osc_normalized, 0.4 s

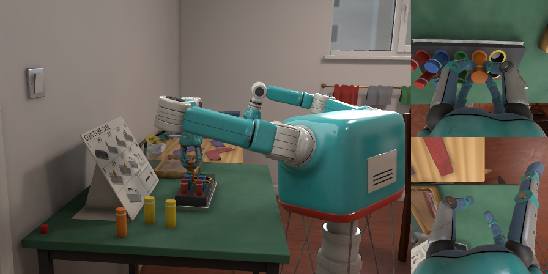R 619 -205 151, 25 4 -97, -97 9 -24, 31, tips 0 -22 123, 90 0 114, 0 22 123, -96 0 108. L 462 270 110, 0 -1 -100, 100 -4 0, 22, tips 0 17 123, 18 0 122, 0 -18 122, -18 0 123. Base. Camera -619 1163 481, 73 -65 -19, -66 -75 1

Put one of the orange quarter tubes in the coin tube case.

[0.000, 0.000, 0.000, 0.000, 0.000, 0.000, 0.51, 0.000, 0.000, 0.000, 0.000, 0.000, 0.000, 0.000, 0.000, 0.000, 0.000, 0.000, 0.000, 0.002, -0.002, -0.060, 0.000, 0.000, 0.000, 0.88, 0.000, 0.000, 0.000, 0.000, 0.000, 0.000, 0.000, 0.000, 0.000, 0.000, 0.000, 0.000, 0.000, 0.000, 0.000]
